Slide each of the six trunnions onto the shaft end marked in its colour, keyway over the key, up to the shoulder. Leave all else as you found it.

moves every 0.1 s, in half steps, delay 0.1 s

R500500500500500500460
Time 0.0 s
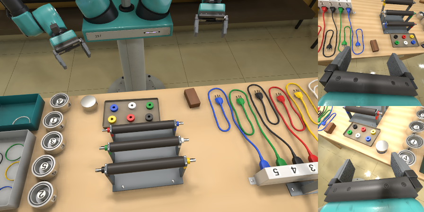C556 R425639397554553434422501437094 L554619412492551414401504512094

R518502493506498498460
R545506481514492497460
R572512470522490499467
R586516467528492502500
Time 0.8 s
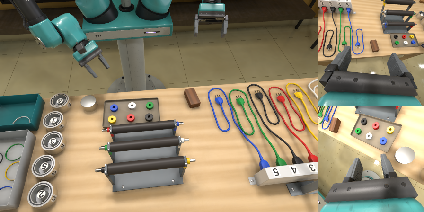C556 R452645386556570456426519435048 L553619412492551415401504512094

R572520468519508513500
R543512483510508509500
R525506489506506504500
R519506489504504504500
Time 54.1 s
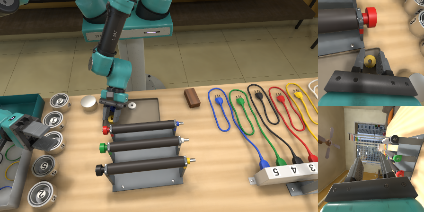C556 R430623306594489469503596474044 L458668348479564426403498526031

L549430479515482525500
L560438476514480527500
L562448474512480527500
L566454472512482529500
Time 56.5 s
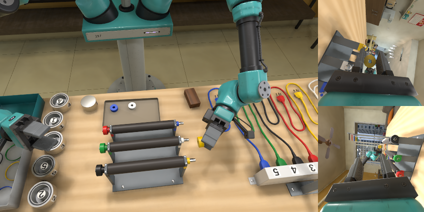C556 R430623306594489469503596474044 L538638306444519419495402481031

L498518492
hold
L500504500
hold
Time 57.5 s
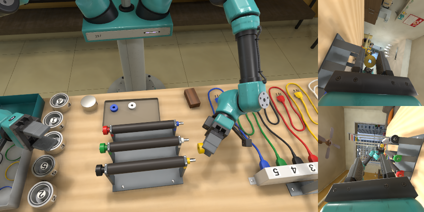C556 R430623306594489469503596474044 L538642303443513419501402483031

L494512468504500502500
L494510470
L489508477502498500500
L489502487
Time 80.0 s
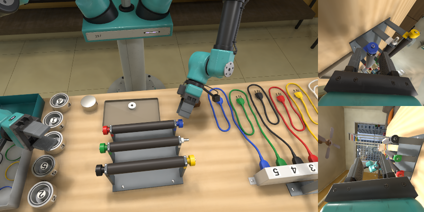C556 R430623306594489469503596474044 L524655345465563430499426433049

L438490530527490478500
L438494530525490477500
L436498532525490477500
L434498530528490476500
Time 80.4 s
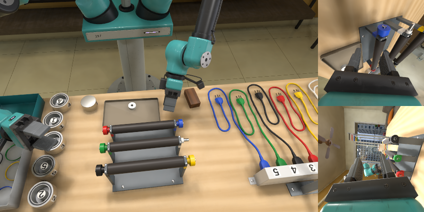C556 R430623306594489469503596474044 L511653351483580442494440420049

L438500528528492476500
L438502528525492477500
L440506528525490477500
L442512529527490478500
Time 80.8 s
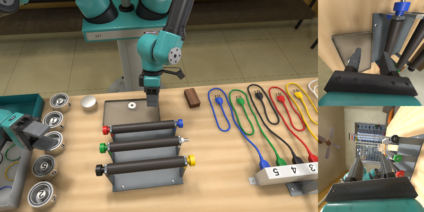C556 R430623306594489469503596474044 L497652358502591458491459409049

L446516525527490478500
L448522525527490480500
L457530521527488480500
L467534518527488482500
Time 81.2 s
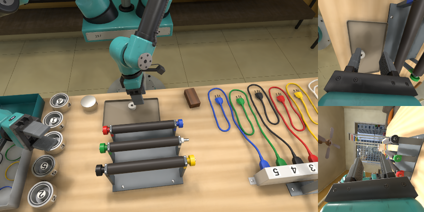C556 R430623306594489469503596474044 L485656364521596479493480402049

L475536515523490485500
L485534509519492489500
L494526506510494495500
L498518502504496498500
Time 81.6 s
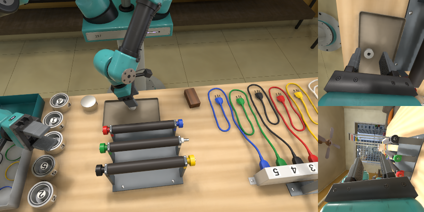C556 R430623306594489469503596474044 L480663367533594498500498400049

L500510500
L500504500
hold
hold
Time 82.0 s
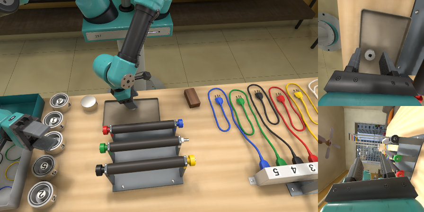C556 R430623306594489469503596474044 L479666368534594500502500400049

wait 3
L500510500500502500488
L500522500
L500526500500502498500
L500524500
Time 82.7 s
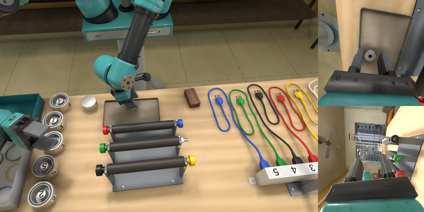C556 R430623306594489469503596474044 L479668368534594500501500400037

L500520500500502500500
L500514498
L500508500
hold
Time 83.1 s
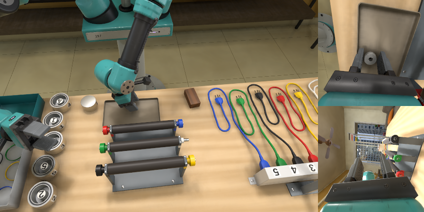C556 R430623306594489469503596474044 L479673368534594500499500400037

hold
L500500500500500500463
hold
hold
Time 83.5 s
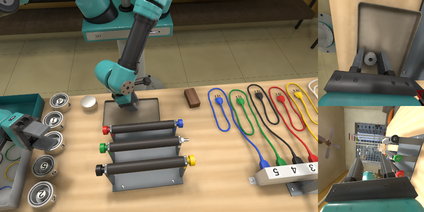C556 R430623306594489469503596474044 L479673368534594500499500400032

hold
hold
hold
L506472496494504504500
L510446493485508509500
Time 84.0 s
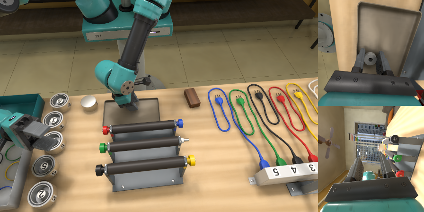C556 R430623306594489469503596474044 L479672368534594499499499400031

L519442487479512515500
L527450484475516519500
L533458482473516520500
L537462480473514522500
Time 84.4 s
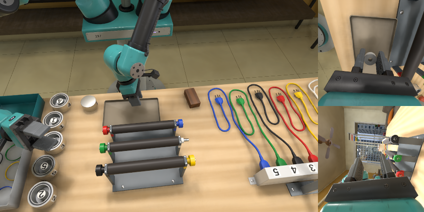C556 R430623306594489469503596474044 L484661365521596480490482402031

L539468478475514523500
L543472477473514522500
L546476475473514522500
L548478475473514522500
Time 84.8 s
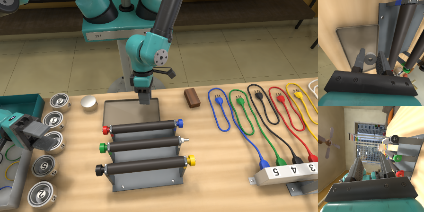C556 R430623306594489469503596474044 L493654360502591459485460410031

L550480473472512524500
L552482471472514524500
L554486473473514522500
L552488473473514522500
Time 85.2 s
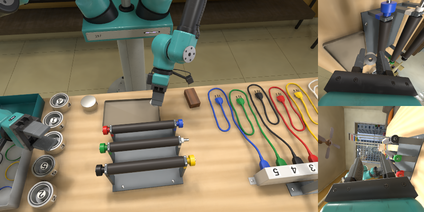C556 R430623306594489469503596474044 L504650354481580443485440421031

L550490471475514523500
L552490469473514522500
L550492469473516520500
L550494469471516518500
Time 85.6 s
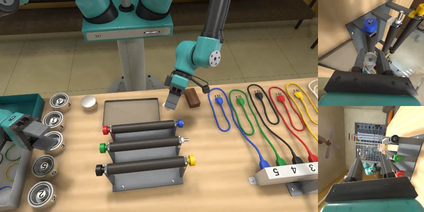C556 R430623306594489469503596474044 L515648347462562432489423437031

L546496471471518518500
L544498471473518518500
L544498469473520516500
L540500470471520514500
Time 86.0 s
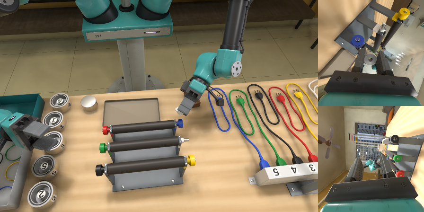C556 R430623306594489469503596474044 L525647341445541427493411455031

L536500470471522512500
L530502470471522512500
L528504472471522510500
L524504471471522508500
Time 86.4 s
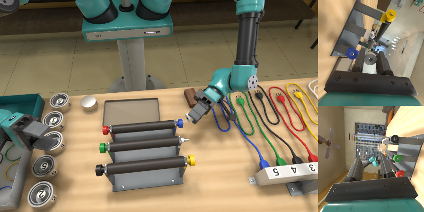C556 R430623306594489468503596474044 L532647334430519431496403477031

L518504471472524506500
L512506473472524504500
L506508470472524502500
L500510472472524500500
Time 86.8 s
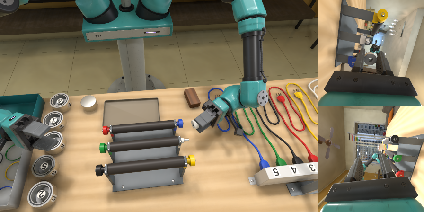C556 R430623306594489468503596474044 L536648328418503443498400499031

L493508476476520501500
L491506479482516499500
L489506483488510499500
L491504487494504500500
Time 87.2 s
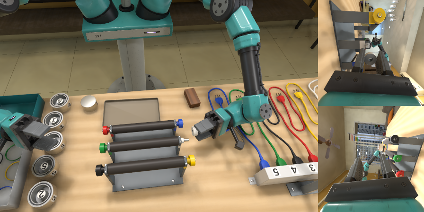C556 R430623306594489469503596474044 L534649323410495456498401515031

L494502492
hold
hold
hold
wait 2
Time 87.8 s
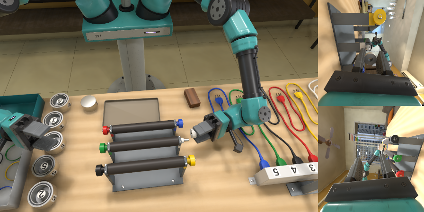C556 R430623306594489469503596474044 L533650321410494457498401517031

hold
L499504486
L498508474502500500500
L491506475
L489502483502500500500
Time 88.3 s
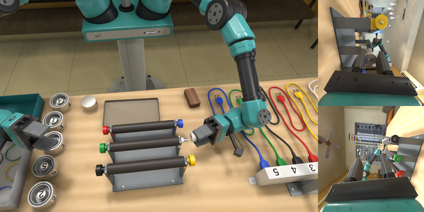C556 R430623306594489469503596474044 L533651318410495458498401516031

L487502491
L488502497
L488500497
L488500499
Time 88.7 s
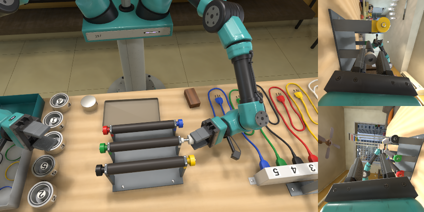C556 R430623306594489469503596474044 L530651316410495457498401515031

L490500499
L492500500
hold
hold
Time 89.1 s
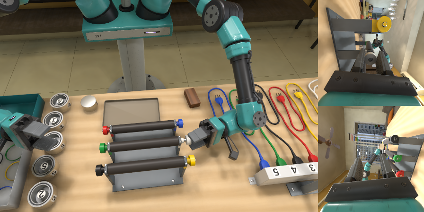C556 R430623306594489469503596474044 L529651316410495457498401515031

hold
hold
L494500500
L492500500
L490500499
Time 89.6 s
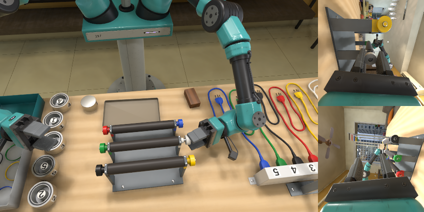C556 R430623306594489469503596474044 L528651316410495458498401515031

L488500499
L488500499
L490500499
hold
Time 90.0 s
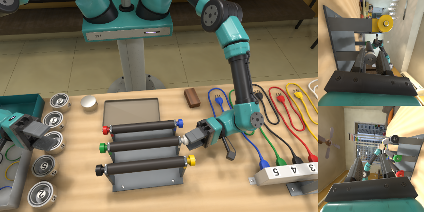C556 R430623306594489469503596474044 L526651316410495457499401515031

L494500500
hold
hold
L494500500500500500513
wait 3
L508500500
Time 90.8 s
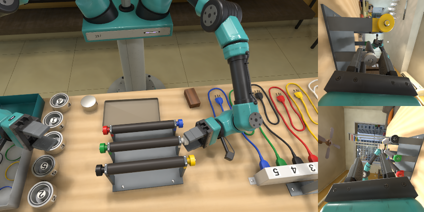C556 R430623306594489468503596474044 L525651316410495458499401515044

L520500503
L539498510
L555490515
L563480524
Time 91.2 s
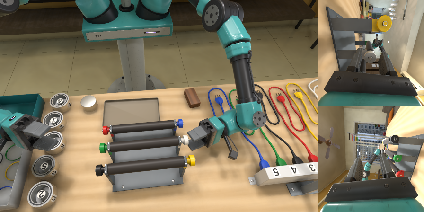C556 R430623306594489469503596474044 L530651317410495457499401515044

L564468534
L555462543
L547456549
L539454552
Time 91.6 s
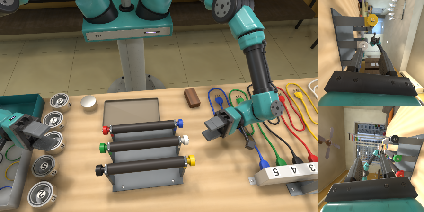C556 R430623306594489469503596474044 L543645324410495457499401515044

L533452554
L527454552
L520464541
L510476527
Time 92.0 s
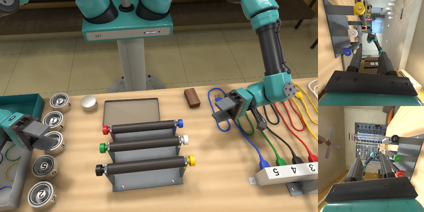C556 R430623306594489469503596474044 L551635335410495457498401515044

L503488512
hold
hold
hold
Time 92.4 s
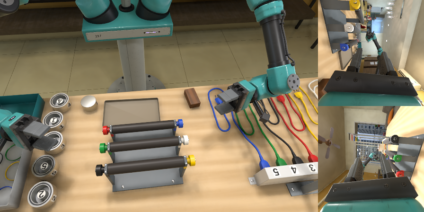C556 R430623306594489469503596474044 L553631339410495457499401515044

hold
hold
hold
hold
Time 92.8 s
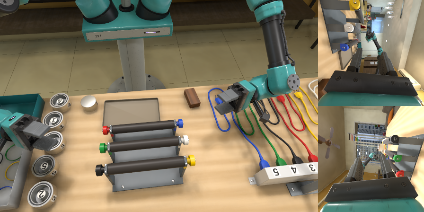C556 R430623306594489469503596474044 L552631339410495457499401515044

hold
hold
